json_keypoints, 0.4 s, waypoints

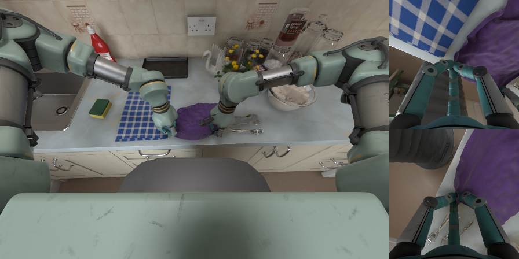R 386 -91 952, -9 11 -99, 100 0 -9, 0, tips 0 -3 146, 6 8 148, -6 3 149. L 388 96 952, -9 -11 -99, 90 -43 -3, 0, tips 0 6 146, 10 -2 148, -4 -3 146. Base. Head 0 60. Camera 94 0 1486, 50 0 -87, 0 -100 0
{"right": {"points": [396.4, -104.2, 1071.1, 376.0, -91.5, 953.1, 396.0, -91.4, 951.3], "thumb": [0.0, -3.1, 145.7], "index": [6.1, 8.3, 147.8], "middle": [-6.0, 3.1, 148.7]}, "left": {"points": [398.3, 109.0, 1070.8, 397.0, 92.0, 951.6, 378.9, 100.6, 952.2], "thumb": [0.0, 6.2, 145.8], "index": [9.6, -2.2, 148.1], "middle": [-3.8, -3.0, 145.7]}, "base": [0.0, 0.0, 0.000], "head": [-0.002, 1.046]}

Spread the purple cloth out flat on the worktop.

{"right": {"points": [393.8, -102.1, 1062.9, 349.9, -91.7, 945.4, 426.1, -91.7, 941.7], "thumb": [0.0, 28.5, 120.1], "index": [-33.3, -18.6, 104.7], "middle": [35.7, -20.2, 103.2]}, "left": {"points": [395.6, 106.1, 1062.3, 420.3, 80.4, 942.5, 356.6, 110.4, 943.6], "thumb": [0.0, -24.8, 121.5], "index": [-32.8, 18.5, 104.6], "middle": [31.7, 18.7, 106.7]}, "base": [-0.1, 0.0, 0.000]}
